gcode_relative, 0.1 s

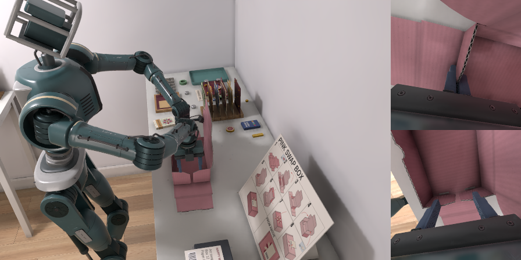R 462 -70 82, 2 9 -100, 100 -1 2, 69. L 470 146 16, 7 0 -100, -3 -100 0, 3. Base. Camera 393 -1199 1027, 7 82 -56, 99 -13 -6

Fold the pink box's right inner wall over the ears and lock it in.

T1 G91 G1 X0.0 Y0.0 Z0.0 A0.0 B0.0 C0.0 S69.5
T2 G91 G1 X0.0 Y0.0 Z0.0 A0.0 B0.0 C0.0 S0.0
